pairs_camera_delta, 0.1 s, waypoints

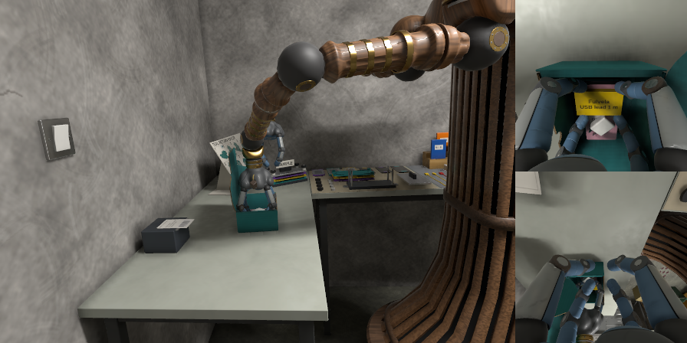R 61 -38 1397, 7 100 -5, 65 -9 -76, 39, tips 0 -29 179, 29 0 179, 0 29 179, -30 0 179. L 2 159 1173, 8 97 21, -73 20 -65, 77, tips 0 48 179, 49 0 178, -1 -49 179, -51 0 179. Base. Camera 1236, -8 -97 -21

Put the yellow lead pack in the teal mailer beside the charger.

R: position x=+0 y=+0 z=+0 rotation rx=-0.5 ry=+0.3 rz=+0.0 grip=-1 thumb thumb_x=+0 thumb_y=+0 thumb_z=+0 index index_x=+0 index_y=+0 index_z=+0 middle middle_x=+1 middle_y=+1 middle_z=+0 ring ring_x=+0 ring_y=-1 ring_z=+0 | L: position x=+0 y=+0 z=+0 rotation rx=+0.0 ry=+0.2 rz=-0.1 grip=+12 thumb thumb_x=+0 thumb_y=+7 thumb_z=+0 index index_x=+6 index_y=+0 index_z=+0 middle middle_x=+0 middle_y=-6 middle_z=+0 ring ring_x=-6 ring_y=+0 ring_z=+0 | base forward=+0 left=+0 turn_left=+0.1
